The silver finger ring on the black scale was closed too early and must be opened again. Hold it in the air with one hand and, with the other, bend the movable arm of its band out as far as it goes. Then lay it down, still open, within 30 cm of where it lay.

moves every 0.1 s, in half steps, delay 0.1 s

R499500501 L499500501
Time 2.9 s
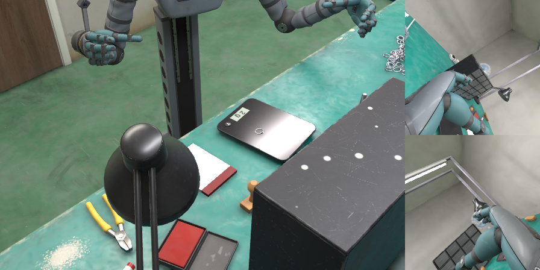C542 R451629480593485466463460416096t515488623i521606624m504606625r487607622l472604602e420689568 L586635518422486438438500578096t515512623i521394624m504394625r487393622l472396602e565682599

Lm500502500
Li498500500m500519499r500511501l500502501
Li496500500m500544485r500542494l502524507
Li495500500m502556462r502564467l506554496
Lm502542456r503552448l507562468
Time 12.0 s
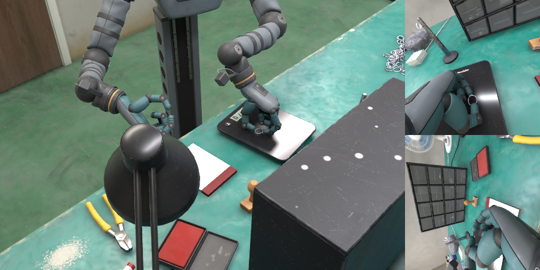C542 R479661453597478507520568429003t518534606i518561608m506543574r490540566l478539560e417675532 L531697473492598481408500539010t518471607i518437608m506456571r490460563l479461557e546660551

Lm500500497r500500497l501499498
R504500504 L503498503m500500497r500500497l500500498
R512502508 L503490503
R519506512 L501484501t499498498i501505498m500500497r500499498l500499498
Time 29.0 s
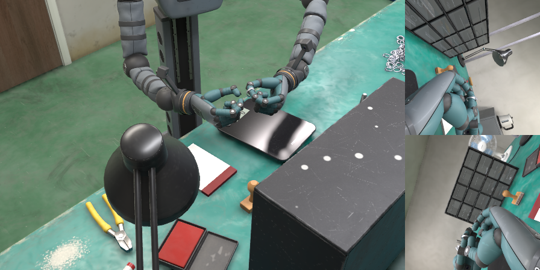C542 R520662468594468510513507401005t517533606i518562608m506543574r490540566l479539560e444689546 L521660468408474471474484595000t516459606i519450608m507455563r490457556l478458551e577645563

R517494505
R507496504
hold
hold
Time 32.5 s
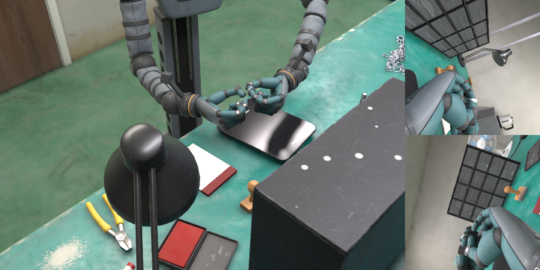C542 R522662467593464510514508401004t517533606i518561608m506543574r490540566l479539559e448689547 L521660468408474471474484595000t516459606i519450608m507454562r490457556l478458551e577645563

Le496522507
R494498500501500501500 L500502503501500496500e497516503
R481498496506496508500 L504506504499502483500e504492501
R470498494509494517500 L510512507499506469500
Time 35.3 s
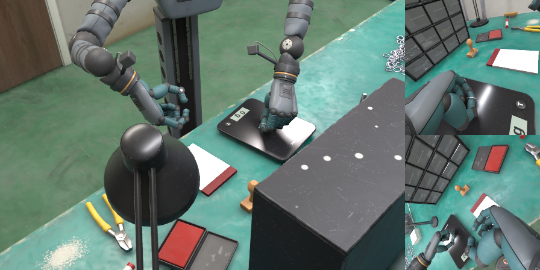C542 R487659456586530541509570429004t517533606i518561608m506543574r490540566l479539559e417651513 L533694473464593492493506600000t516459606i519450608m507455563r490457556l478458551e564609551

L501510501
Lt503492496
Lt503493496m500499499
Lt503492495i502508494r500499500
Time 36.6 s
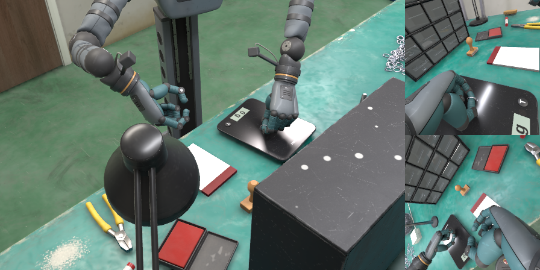C542 R487659456586530541509570430004t517533606i518561608m506543574r490540566l479539559e417651513 L534695473465593492494506600000t516459605i519450608m507455562r490457555l478458550e564609551

Li500501499m500501503r500501502
Lt502501500i500498499m500501503r500502503l501502502
Lt501503501i499495500m500502504r500502504l501501505
Lt501504501i499494500m499500507r500501507l500501505
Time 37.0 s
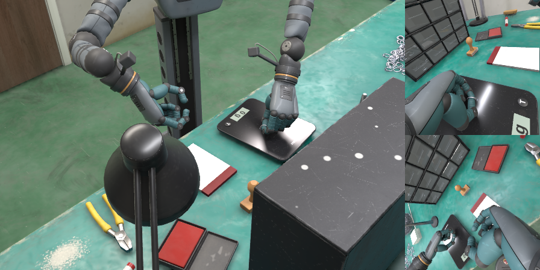C542 R487659456586530541509570430004t517533606i518561608m506543574r490540566l479539559e417651513 L534695473465593492494506600000t516459605i519449608m507456566r490459559l479460553e564609551

hold
hold
Li500499500m500499502l500500502
L502498504
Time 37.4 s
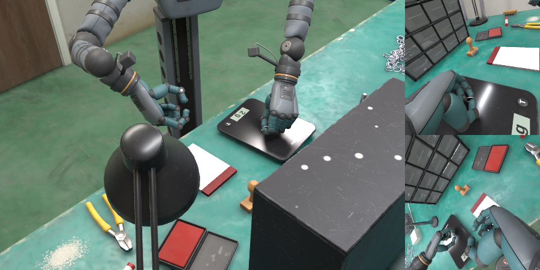C542 R487659456586530541509570430004t517533606i518561608m506543574r490540566l479539559e417651513 L534695473465593492494506600000t517462606i519443608m506457573r490460565l478461558e564609551

L503494503m500500501
L506492503
L504492504
L504492504
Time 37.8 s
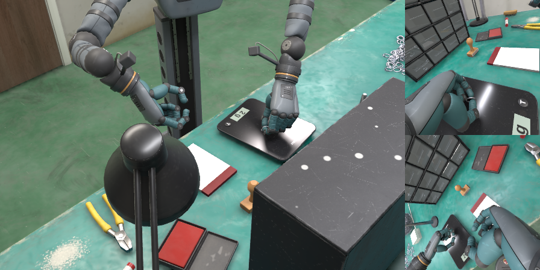C542 R487659456586530541509570430004t517533606i518561608m506543574r490540566l479539559e417651513 L534694473465593492494506600000t517463606i519443608m506456574r490460566l478461560e564609551

L503492503
hold
hold
L504500501
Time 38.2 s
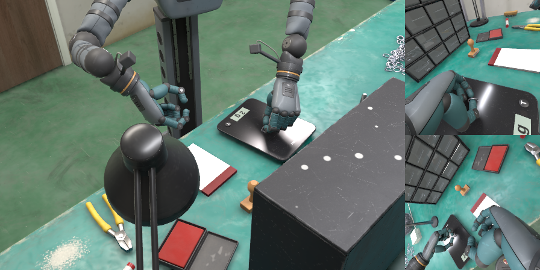C542 R487659456586530541509570430004t517533606i518561608m506543574r490540566l479539559e417651513 L535693473465593492494506600000t517463606i519443608m506457574r490460566l478461560e564608551

L508500500
hold
hold
hold
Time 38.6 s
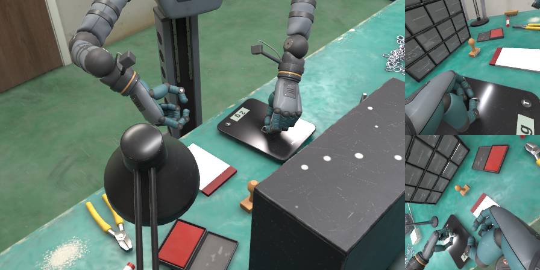C542 R487659456586530541509570430004t517533606i518561608m506543574r490540566l479539559e417651513 L536693473465593493494506600000t517463606i519443608m506457574r490460566l478461560e565608551

Lt500495500i500505500
L503498503
hold
Lt501499498i501502498
Lt502492494i502508494m500500498r500500498l501500498
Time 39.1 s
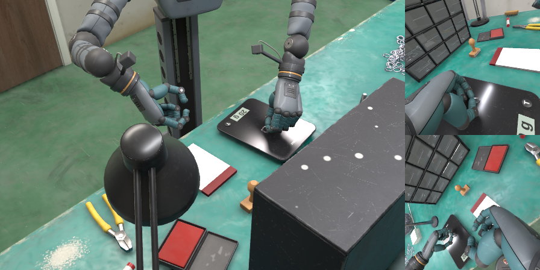C542 R487659456586530541509570430004t517533606i518561608m506543574r490540566l479539559e417651513 L536693473465593492494506600000t517459607i519446609m506457574r490460566l478461560e565608551

Lt502486490i503514490m500500497r500500497
Lt502489493i502511493m500500497l501499497
Lt501490494i501510494m500500497r500500497l501500497
Lt501491495m500500497r500500497
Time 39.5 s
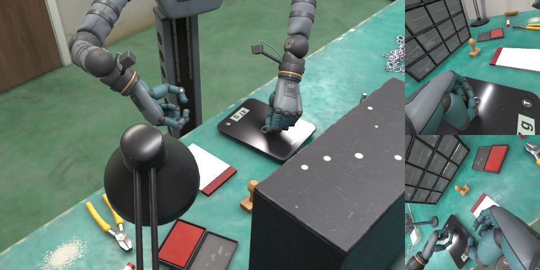C542 R487659456586530541509570430004t517533606i518561608m506543574r490540566l479539559e417651513 L536693473465593492494506600000t518458605i519447607m506457571r490460563l479461558e565608551

Lt501493496i501507496m500500497l500500498
Lm500500497r500499498l500499498
L502500504t501497498i499504498m500499498
Lt501498499i499502499m500499500r500499500l500499500
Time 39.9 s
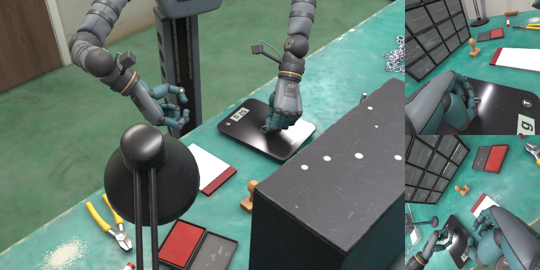C542 R487659456586530541509570430004t517533606i518561608m506543574r490540566l479539559e417651513 L536693473465593492494506600000t517458605i520447607m506457568r490460560l479460555e565608551

Lm500500502r500500501l500500501
hold
Lm500500502r500500502l500501501
R504500504500502497500 L500496503i501503498
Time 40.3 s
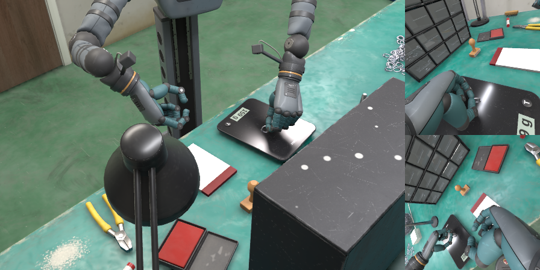C542 R487659456586530541509570429004t517533606i518561608m506543574r490540566l479539559e417651513 L536693473465593492494506600000t517459605i519447608m506456568r490459561l479460555e565608552

R510502510500506492500 L500490503t502497499i501504498r500500501
R515504514499508486500 L500484503t502498499i501503498
R515504514499508483500 L503480503
R516504512501506484500 L503474503500496508500
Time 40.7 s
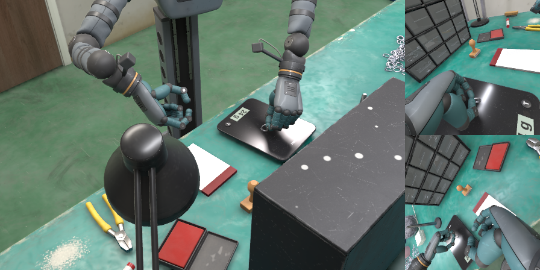C542 R489660457589525538511570429004t517533606i518561608m506543574r490540566l479539559e416654515 L536691473465593493494505600000t517459605i519447608m506456569r490459562l478461556e565607552

R516504512499508486500 L504472504502490521500
R517504514499508486500 L506470503504488531500
R517506514499508486500 L506470503503486535500
R516506512499508483500 L506472503503486535500
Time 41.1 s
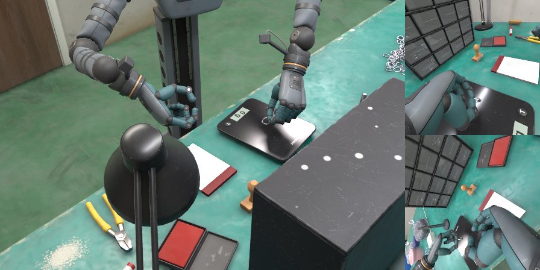C542 R493661459593514533515568428004t517533606i518561608m506543574r490540566l479539559e414659519 L536685473453588492487502599000t517459605i520447607m506456569r490459562l478461556e569607555

R516506512499508483500 L504474504503488535500
R516504512499508486500 L503476503503486535500
R516504512499508486500 L500478503504486534500
R516506512499506486500 L497480503504488534500
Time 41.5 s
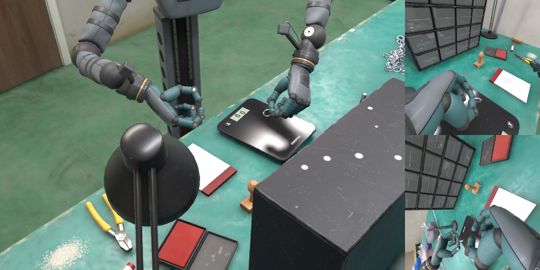C542 R496662461596503527518566427004t517533606i518561608m506543574r490540566l479539559e414665524 L536679473432572487477495597000t517459605i520447607m506456569r490459562l478461556e576612560

R516506512499506486500 L497482500503486535500
R517506514499508483500 L497486500503486535500e512528508
R517506514499508483500 L496488502504486534500
R516504512499508486500 L493488502504486534500
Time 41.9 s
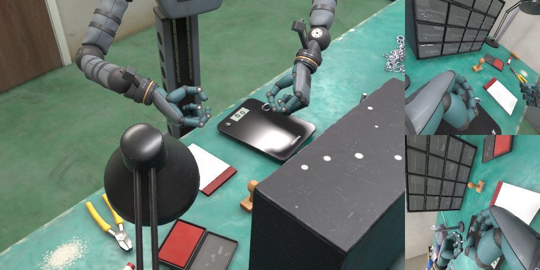C542 R500663463597491521522563426004t517533606i518561608m506543574r490540566l479539559e414670528 L535674472417552481469485594000t517459605i520447607m506456569r490459562l478461556e580617563

R517504511499508486500 L493488502503486535500
R517504511499508486500e513514507 L494488500503486535500e506532505
R517506511499508486500e520524519 L492490500504488534500e503528503
R517506514501508484500 L489490500504488534500e503532506
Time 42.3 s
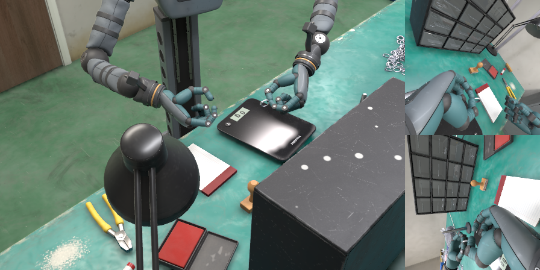C542 R504664465597480516524561424004t517533606i518561608m506543574r490540566l479539559e416675532 L534671472408529472465474590000t517459605i520447607m506456569r490459562l478461556e583624566

R519504512501508484500 L490492502504486534500
R519504509498508485500 L489492500503486535500
R519506509498508485500 L490494499503486535500
R520504511499508486500 L487492499504486534500
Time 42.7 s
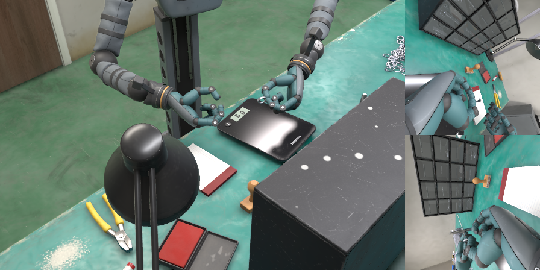C542 R508665467594469510527557423004t517533606i518561608m506543574r490540566l479539559e421680538 L531668471407505463465461585000t517459605i520447607m506456569r490459562l478461556e584633569

R520504511501508484500 L486492501504486534500
R522502509501508484500 L486492501504486534500
R524502509499508486500 L487492499503486535500
R527500506499506486500 L486490501503486535500
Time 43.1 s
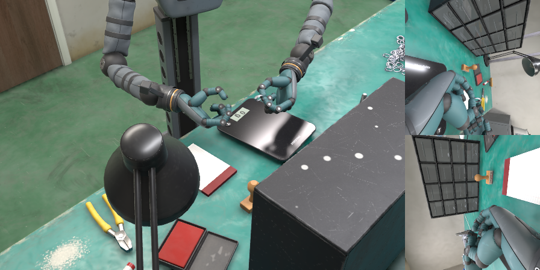C542 R513665468591458504529554421004t517533606i518561608m506543574r490540566l479539559e427685543 L529666470413482453467450580000t517459605i520447607m506456569r490459562l478461556e583645572

R530498503499506486500 L484490499504488534500
R530496503500506489500 L484490499504488534500
R527498503500506492500e528508502 L484490499503486535500
R517496502501504493500e518506498 L489492500502488527500
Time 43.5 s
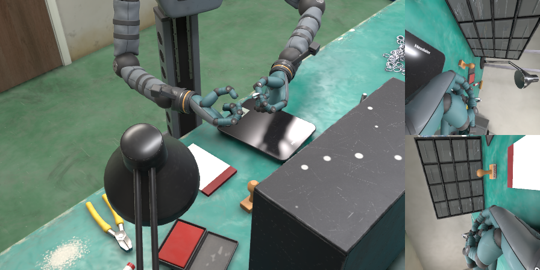C542 R519665469586449500530551419004t517533606i518561608m506543574r490540566l479539559e436688546 L526663469426462445475440575000t517459605i520447607m506456569r490459562l478461556e577661576

Re508502497 L496494502500494511500
R500498503
hold
hold
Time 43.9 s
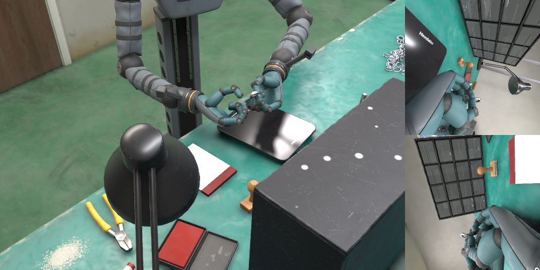C542 R521664469584446498530551419004t517533606i518561608m506543574r490540566l479539559e438688546 L526662468434454440478436574000t517459605i520447607m506456569r490459562l478461556e571670578

hold
hold
R497500500499500499500 L496498502
hold
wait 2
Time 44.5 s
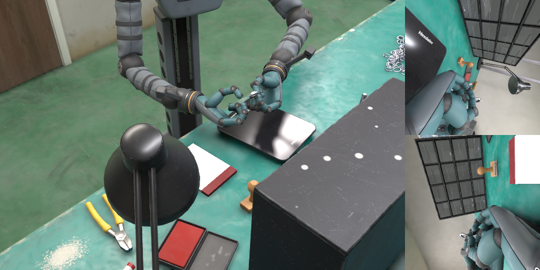C542 R521665469584446498531550419004t517533606i518561608m506543574r490540566l479539559e439689546 L525662468434454440478436574000t517459605i520447607m506456569r490459562l478461556e571670578

R510490501499498504500
R520484499499498507500
R520486499
R516488501
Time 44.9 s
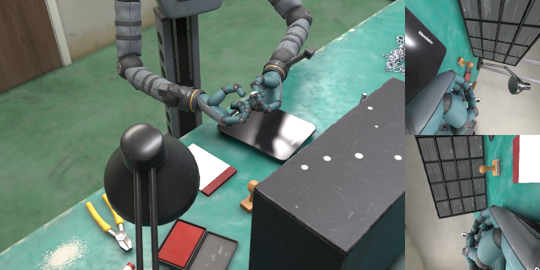C542 R523663468585448499530550419004t517533606i518561608m506543574r490540566l479539559e438687544 L525662468434454440478436574000t517459605i520447607m506456569r490459562l478461556e571670578

R509492503
R503496503
hold
hold
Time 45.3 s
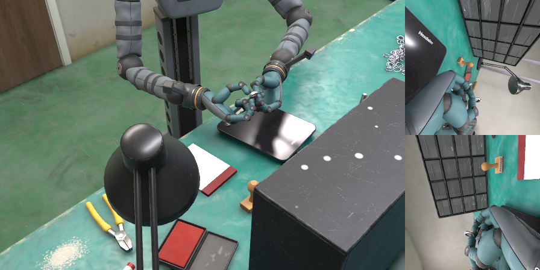C542 R526662468586448499530551419004t517533606i518561608m506543574r490540566l479539559e439687542 L525662468434454440478436574000t517459605i520447607m506456569r490459562l478461556e571670578

Rt500505500i500495500
R501500501
Ri500495500
Ri501495500
Rt500501500i501495500
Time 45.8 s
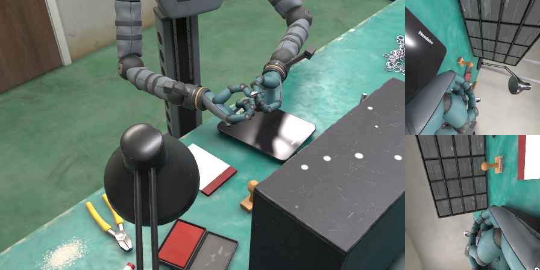C542 R526662468586448499530551419000t518538606i519556608m506543574r490540566l479539559e439687542 L525662468434454440478436574000t517459605i520447607m506456569r490459562l478461556e571670578

Rt500501500
Rt500499500i500499499
Rt501505496i501494495m500500498r500500499l500501499
Rt502512492i503488491m500500497r500500497l500500497
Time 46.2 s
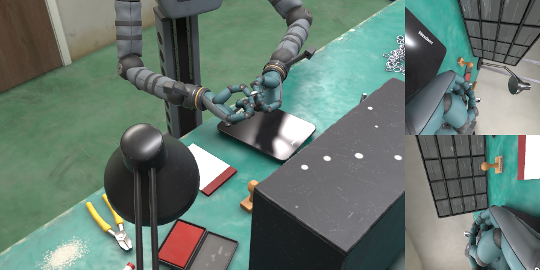C542 R526662468586448499530551419000t517538607i519553608m506543574r490540566l479539559e439687542 L525662468434454440478436574000t517459605i520447607m506456569r490459562l478461556e571670578

Rt502516489i503485489m500500497l501500497
Rt501511494i502490494m500500497r500500497l501501497
Rt501508496i501494497m500500497r500500497l501501497
Rt500504498i500498499m500500497
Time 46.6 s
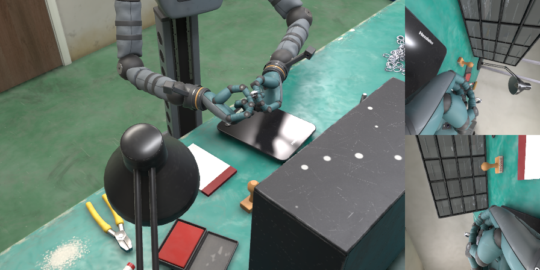C542 R526662468586448499530551419000t518539605i520550606m506543570r490540563l479540556e439687542 L525662468434454440478436574000t517459605i520447607m506456569r490459562l478461556e571670578

Rt500503499i500499500m500500497r500500497l500500498
Rr500501498l500501499
R499500501500498500500
R499500501497494500500r499501500l500500501 L496498502496504502500
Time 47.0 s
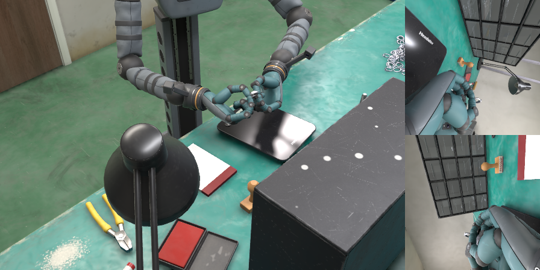C542 R526662468586448499530551419000t518539606i519550607m506543567r491541560l479540554e439687542 L525662468434454440478436574000t517459605i520447607m506456569r490459562l478461556e571670578

R497500500493490502500t501504498m500500501 L497498500490508505500
R497500500492486500500r500500501 L500498500489510506500
R496498502492486500500i501497499m500500502r500500501l500500501 L501496501489508506500
R494498500492488500500m500500501 L503496503489508503500
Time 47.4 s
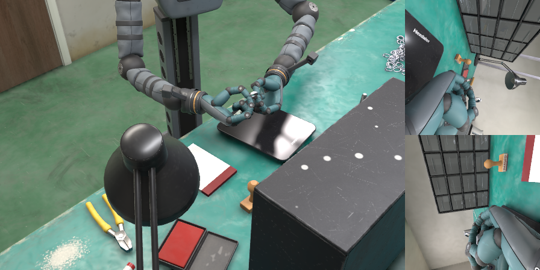C542 R525662468585449509537547420000t518539606i519551607m507543568r490541560l479540555e440686541 L525662468432448448485440579000t517459605i520447607m506456569r490459562l478461556e574664575

R493498499493488499500t500504498 L503498503489508503500
R493498499496490502500 L503500503493506502500
R493498499496494504500 L503500503t502497499l501500501
Rt500505497i500496497 L503500503500500500500
